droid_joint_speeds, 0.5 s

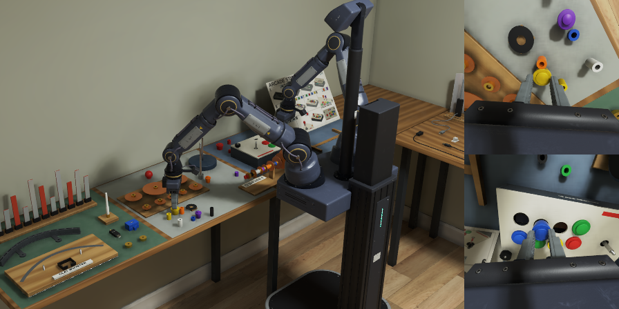R joints -7 36 -2 108 -33 33 16, 471 -166 101, 14 4 -99, -26 97 0, 22. L joints 46 36 -4 86 -16 43 6, 369 561 47, 0 0 -100, -70 71 0, 29. Torso joints 541. Base. Camera -1454 1953 1372, 66 -61 -44, -68 -73 0

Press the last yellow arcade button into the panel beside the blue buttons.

[0.00, 0.10, -0.05, 0.01, -0.04, -0.12, 0.04, 0.83, 0.00, 0.03, -0.01, 0.01, 0.00, -0.05, 0.00, 0.74, 0.000, 0.000, 0.000, 0.000]
